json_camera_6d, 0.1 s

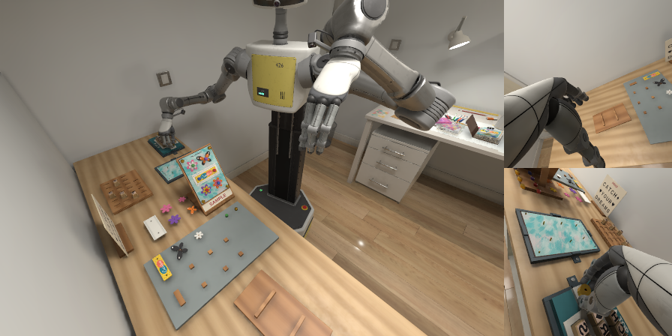R -483 -145 1268, 5 77 63, -19 63 -75, 18, tips 16 33 134, 26 67 136, 7 68 136, -11 43 68. L 144 -80 468, 4 78 63, 53 -55 64, 104, tips 9 10 133, 25 -112 135, 7 -113 135, -11 -113 131. Base. Camera 712, -4 -78 -63
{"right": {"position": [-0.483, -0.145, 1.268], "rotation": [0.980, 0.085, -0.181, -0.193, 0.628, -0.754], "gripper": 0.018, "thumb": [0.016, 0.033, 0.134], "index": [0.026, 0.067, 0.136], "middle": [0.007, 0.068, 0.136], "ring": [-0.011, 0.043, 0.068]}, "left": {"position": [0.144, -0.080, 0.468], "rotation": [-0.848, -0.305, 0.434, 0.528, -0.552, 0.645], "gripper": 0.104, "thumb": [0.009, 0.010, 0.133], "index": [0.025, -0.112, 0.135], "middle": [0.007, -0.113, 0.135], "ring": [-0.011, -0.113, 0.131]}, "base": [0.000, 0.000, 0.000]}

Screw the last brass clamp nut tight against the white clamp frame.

{"right": {"position": [-0.482, -0.145, 1.267], "rotation": [0.775, 0.373, -0.511, -0.631, 0.512, -0.583], "gripper": 0.003, "thumb": [0.017, 0.044, 0.131], "index": [0.025, 0.062, 0.133], "middle": [0.007, 0.062, 0.134], "ring": [-0.011, 0.043, 0.066]}, "left": {"position": [0.144, -0.079, 0.468], "rotation": [-0.848, -0.306, 0.432, 0.528, -0.553, 0.644], "gripper": 0.104, "thumb": [0.009, 0.010, 0.133], "index": [0.025, -0.112, 0.135], "middle": [0.007, -0.113, 0.135], "ring": [-0.011, -0.113, 0.131]}, "base": [0.000, 0.000, 0.000]}
